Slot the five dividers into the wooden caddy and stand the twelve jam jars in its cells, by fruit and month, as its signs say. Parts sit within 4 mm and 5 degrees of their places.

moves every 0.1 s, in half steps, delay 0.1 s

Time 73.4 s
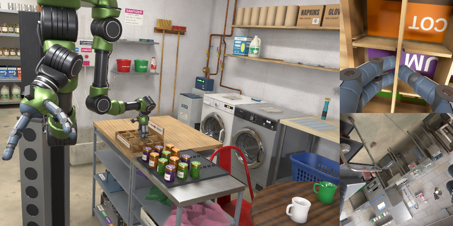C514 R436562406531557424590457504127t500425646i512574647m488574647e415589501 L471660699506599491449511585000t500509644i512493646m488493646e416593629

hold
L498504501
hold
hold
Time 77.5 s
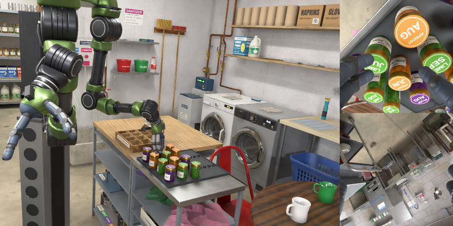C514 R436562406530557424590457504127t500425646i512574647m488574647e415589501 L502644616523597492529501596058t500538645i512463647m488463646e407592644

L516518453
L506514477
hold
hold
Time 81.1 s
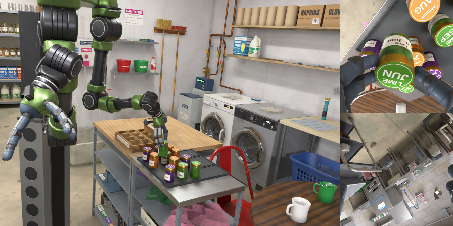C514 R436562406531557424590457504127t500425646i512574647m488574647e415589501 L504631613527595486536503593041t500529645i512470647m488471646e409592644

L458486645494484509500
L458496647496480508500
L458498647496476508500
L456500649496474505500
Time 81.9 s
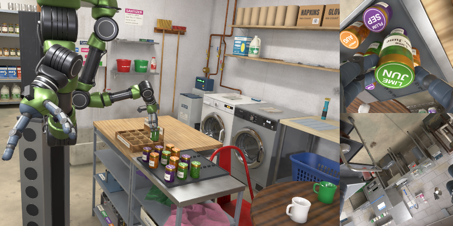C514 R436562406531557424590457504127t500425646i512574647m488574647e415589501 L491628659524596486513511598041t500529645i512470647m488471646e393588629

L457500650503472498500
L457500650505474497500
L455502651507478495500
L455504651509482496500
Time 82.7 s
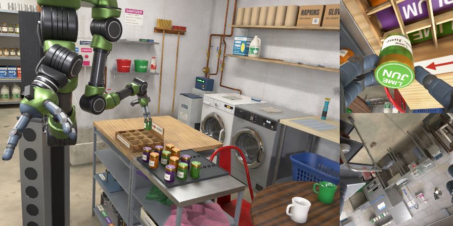C514 R436562406531557424590457504127t500425646i512574647m488574647e415589501 L477629706530595497491506599041t500529645i512470647m488471646e411592621

L457516650510498500500
L456522649509500503500
L457530643506502505500
L464538624503504505500
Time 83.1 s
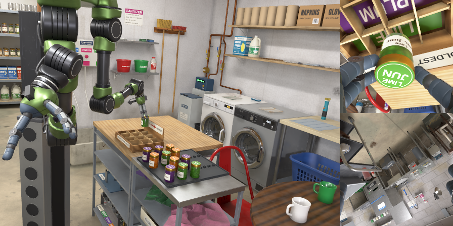C514 R436562406531557424590457504127t500425646i512574647m488574647e415589501 L470632730529596502490501599041t500529645i512470647m488471646e421593632

L471544600499506506500
L482542566496506505500
L489534537
L496520515497504502500
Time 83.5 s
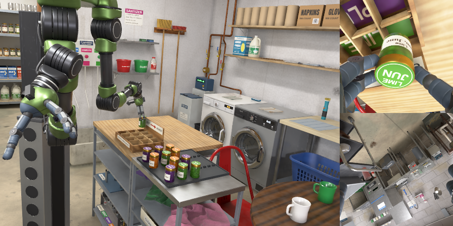C514 R436562406531557424590457504127t500425646i512574647m488574647e415589501 L466639745527596500493502600041t500529645i512470647m488471646e426593645

hold
L498500501
hold
hold
hold
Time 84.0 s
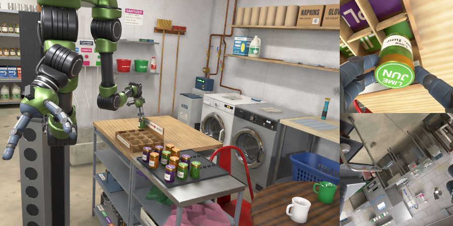C514 R436562406531557424590457504127t500425646i512574647m488574647e415589501 L466642746526597499495503600041t500529645i512470647m488471646e426593648

hold
L497500499
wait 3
L498530501502500499500
L500560500503498501500
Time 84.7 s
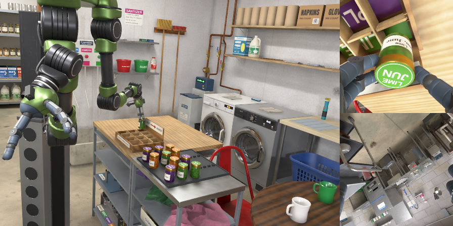C514 R436562406531557424590457504127t500425646i512574647m488574647e415589501 L466642746526597499494503600041t500529645i512470647m488471646e426593647

L500578500
L500572500
L498552501502500499500t500486497i500514497
L498532501
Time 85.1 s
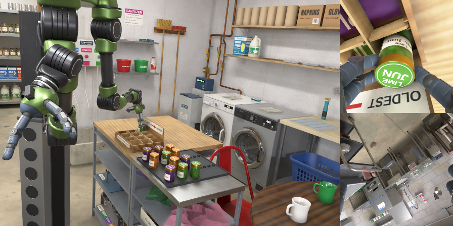C514 R436562406531557424590457504127t500425646i512574647m488574647e415589501 L466653746526597500494502600041t500529645i512470647m488471646e426593647

L497516499
L497508499t500489498i500510498m500510498
Lt500496499i500503499m500503499
Lt500501500i500499500m500499500
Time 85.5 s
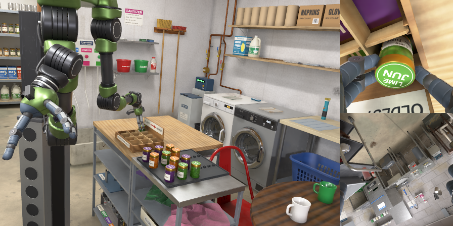C514 R436562406531557424590457504127t500425646i512574647m488574647e415589501 L466656746526596500494501600041t500529645i512471647m488471646e426593647

Lt500502500i500498500m500498500
Lt500503500i500497500m500497500
Lt500503500i500497500m500496500
Lt500503500i500497500
Lm500498500
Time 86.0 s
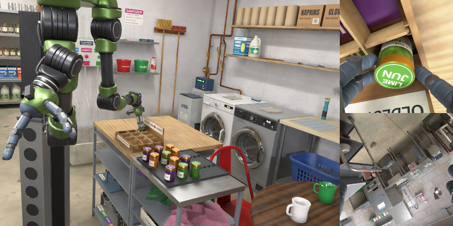C514 R436562406531557424590457504127t500425646i512574647m488574647e415589501 L466657746526597500494501600048t500532645i512467647m488468647e426593647

Lt500502500
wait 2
L500482500
L502464496t500503500i500497500m500497500
L510442479
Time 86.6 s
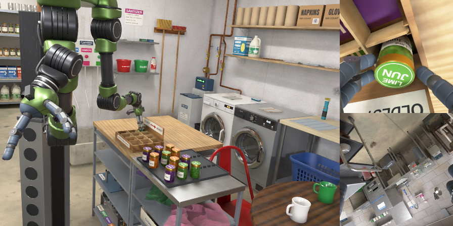C514 R436562406531557424590457504127t500425646i512574647m488574647e415589501 L466656746526597500494501600052t500535645i512466647m488466646e426593647

L517434454500502500500
L532446420500504500500
L545468389500506500500
L554486369500506500500
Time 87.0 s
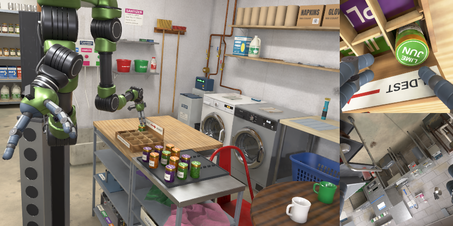C514 R436562406531557424590457504127t500425646i512574647m488574647e415589501 L469646739526597501495501600057t500538645i512463647m488463646e425593642

L558496361500506500500
L558498361499506498500
L558500361499506498500
L558500361499508498500
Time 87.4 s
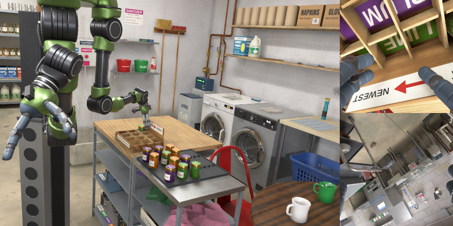C514 R436562406530557424590457504127t500425646i512574647m488574647e415589501 L479645717526597500498500600057t500538645i512463647m488463646e418593629

L558500361499508498500
L556500362499508498500
L556500362499508498500
L558500361497508499500
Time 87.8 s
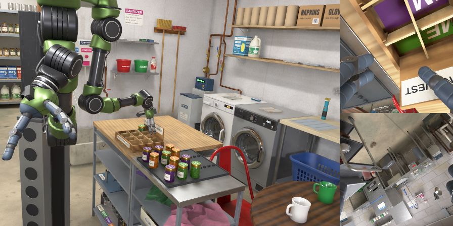C514 R436562406530557424590457504127t500425646i512574647m488574647e415589501 L489645694526597499502500600057t500538645i512463647m488463646e408591623

L558500361498508501500
L559500363498508501500
L559500363500508500500
L561500362499508498500
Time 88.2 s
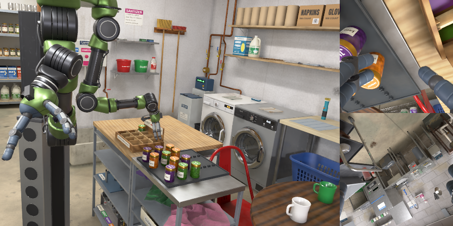C514 R436562406531557424590457504127t500425646i512574647m488574647e415589501 L498645672525597499506500600057t500538645i512463647m488463646e401591628

L560502360499510498500
L560502360497510499500
L560502360
L560500360498508501500
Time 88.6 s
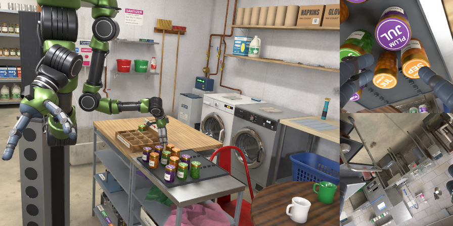C514 R436562406530557424590457504127t500425646i512574647m488574647e415589501 L508645650526597498511499599057t500538645i512463647m488463646e404592636

L560500360498508501500
L558500361498508501500
L558502361497508499500
L558502361
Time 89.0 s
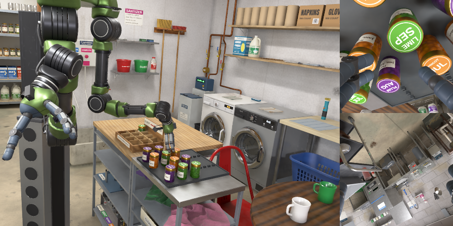C514 R436562406530557424590457504127t500425646i512574647m488574647e415589501 L518646628526597497515499599057t500538645i512463647m488463646e417593637

L557502364497506499500
L550502379498506501500
L542504399
L530504426
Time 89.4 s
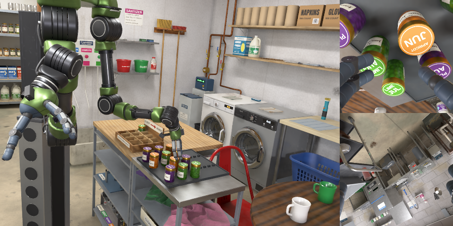C514 R436562406531557424590457504127t500425646i512574647m488574647e415589501 L527646606526597496518500598057t500538645i512463647m488463646e431593632

L521506452
L509504474
hold
hold
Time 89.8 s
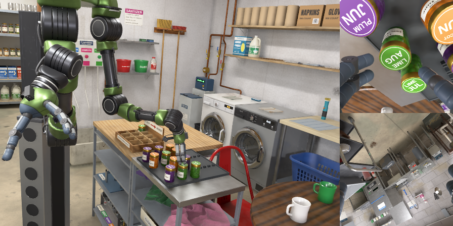C514 R436562406531557424590457504127t500425646i512574647m488574647e415589501 L531647598525597495519500598057t500538645i512463647m488463646e439592627

hold
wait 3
L499498506
hold
hold
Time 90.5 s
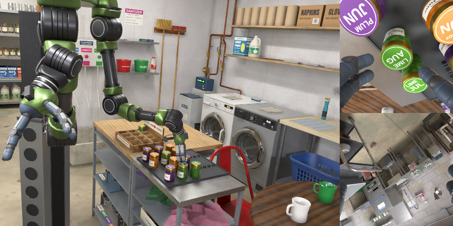C514 R436562406531557424590457504127t500425646i512574647m488574647e415589501 L531647598525597495519500598057t500538645i512463647m488463646e439592626

hold
hold
L499516503
L501532504
L501544504502500499500
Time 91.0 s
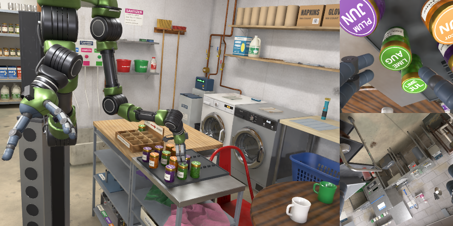C514 R436562406531557424590457504127t500425646i512574647m488574647e415589501 L531648598525597495519500598057t500538645i512463647m488463646e439592627

L499544503t500498500i500503500m500503500
L498534501t500496500
L498522501t500498500
L498512501t500495500i500504500m500504500
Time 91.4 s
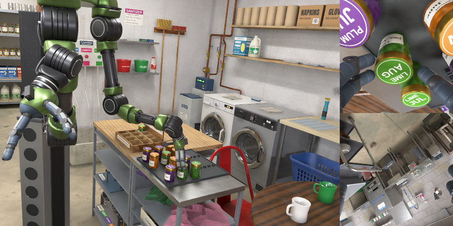C514 R436562406531557424590457504127t500425646i512574647m488574647e415589501 L531655598526597496519499598053t500535645i512465647m488465646e439591626

Lt500500501i500501500m500501500
hold
Lt500496500i500504500m500504500
Li500505500m500505500
Lt500494500i500505500
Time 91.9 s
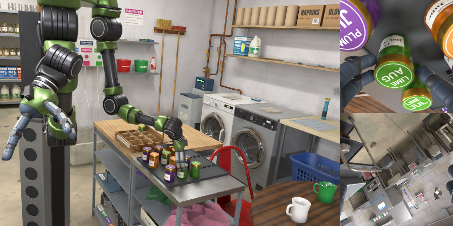C514 R436562406531557424590457504127t500425646i512574647m488574647e415589501 L531656598526597496519499598050t500534646i512467647m488467647e439591626

Lt500499500i500501500m500501500
Lt500494498i500504499m500504499
L498498504t500488497i500509498m500509498
Lt500484495i500512497m500512497
Li500512497
Lt500485496i500513497m500513497
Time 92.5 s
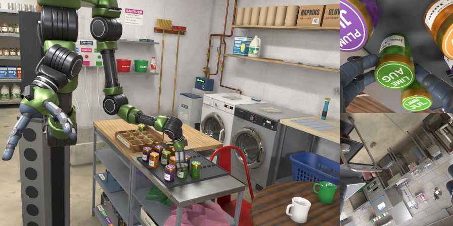C514 R436562406531557424590457504127t500425646i512574647m488574647e415589501 L531656598525597496519499598042t500529645i512470647m488470646e439591626

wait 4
L498496501
hold
hold
L498480501
L498462504
L498432504
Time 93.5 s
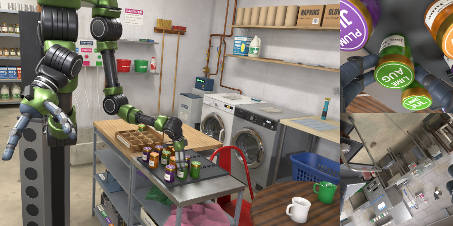C514 R436562406531557424590457504127t500425646i512574647m488574647e415589501 L531656598526597496519499598042t500529645i512470647m488470646e439591626

L497406507
L495384513
L488380528500498500500
L474404561500496500500
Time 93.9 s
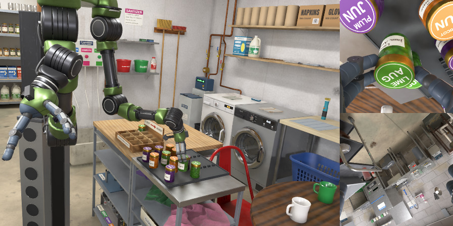C514 R436562406531557424590457504127t500425646i512574647m488574647e415589501 L531643599526597496519499598042t500529645i512470647m488470646e438592627

L460438597500494500500
L451470623500494500500
L444488635500492500500
L444496638500492500500
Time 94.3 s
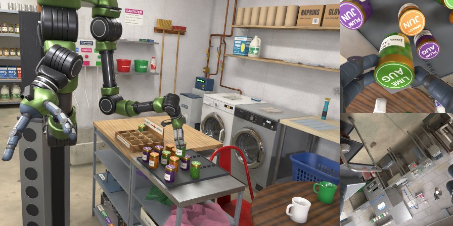C514 R436563406531557424590457504127t500425646i512574647m488574647e415589501 L526631611526597496516499599042t500529645i512470647m488470646e432593632

L445498636500492500500
L445500636500492500500
L444498635500490500500
L444498635500490500500
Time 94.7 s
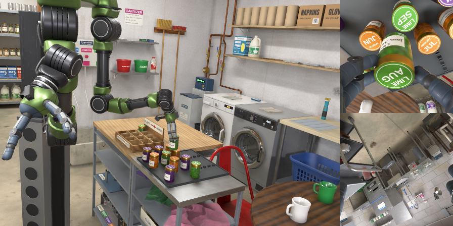C514 R436562406531557424590457504127t500425646i512574647m488574647e415589501 L518630633526597497512500599042t500529645i512470647m488470646e419593637

L443498636500490500500
L444500638500490500500
L444500638500490500500
L445498636499490498500
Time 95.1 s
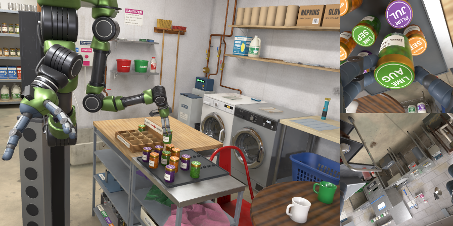C514 R436562406531557424590457504127t500425646i512574647m488574647e415589501 L509630654526597497507501600042t500529645i512470647m488470646e409592635

L445500636500490500500
L443500636500490500500
L444502638500490500500
L444502638502492499500
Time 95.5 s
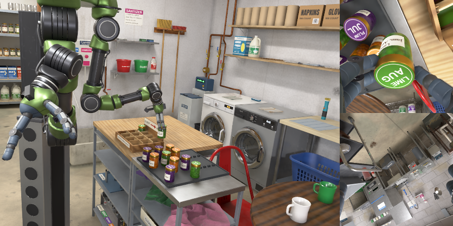C514 R436562406531557424590457504127t500425646i512574647m488574647e415589501 L500631676526597497502502600042t500529645i512470647m488470646e406592629

L444504638502492499500
L444506638502492499500
L446508634500492500500
L451512620
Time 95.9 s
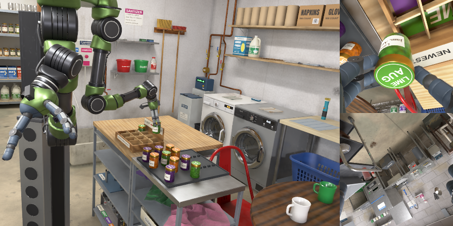C514 R436562406531557424590457504127t500425646i512574647m488574647e415589501 L491631697526596498497503600042t500529645i512470647m488470646e412592627

L458514601501494502500
L469516572
L479516548
hold
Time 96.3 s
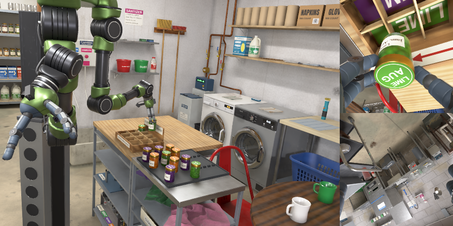C514 R436562406531557424590457504127t500425646i512574647m488574647e415589501 L484634714526597499494503600042t500529645i512470647m488470646e419593630

hold
hold
hold
hold
hold
